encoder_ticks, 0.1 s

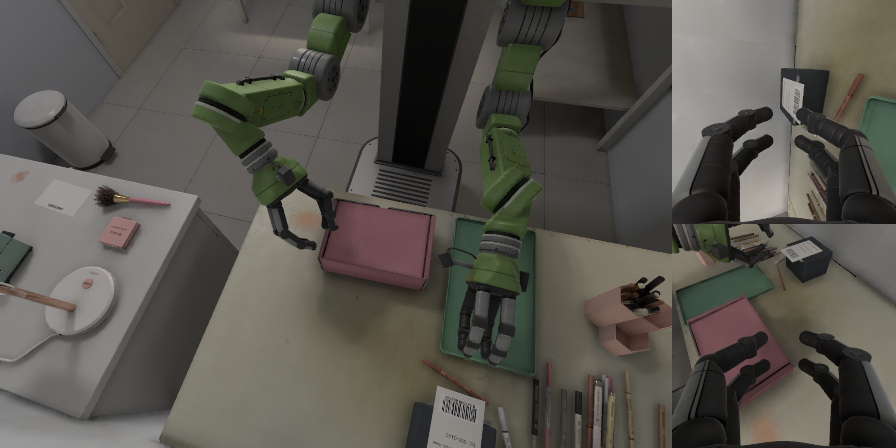R joints 7 4 51 69 87 -122 81, 611 -90 161, 36 65 -67, 88 -48 0, 34, tips 19 -25 146, 18 25 146, -18 25 147, -18 -25 147. L joints 2 1 24 89 15 -49 10, 719 211 130, 95 0 -31, -31 -1 -95, 25, tips 18 21 147, 18 -21 146, -18 -21 146, -18 21 147. Torso joints 587. Base. Camera 831 60 691, -41 -21 -89, -31 95 -8
2132,2096,2624,2837,3036,655,2967,34,19,-25,146,18,25,146,-18,25,147,-18,-25,147,2070,2059,2316,3066,2224,1496,2167,25,18,21,147,18,-21,146,-18,-21,146,-18,21,147,587,0,0,2048

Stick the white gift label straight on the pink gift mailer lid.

2131,2097,2624,2836,3036,655,2966,34,19,-24,146,18,25,146,-18,25,147,-18,-25,147,2068,2095,2287,3012,2209,1551,2150,26,18,21,147,18,-21,146,-18,-21,146,-18,22,147,587,0,0,2048
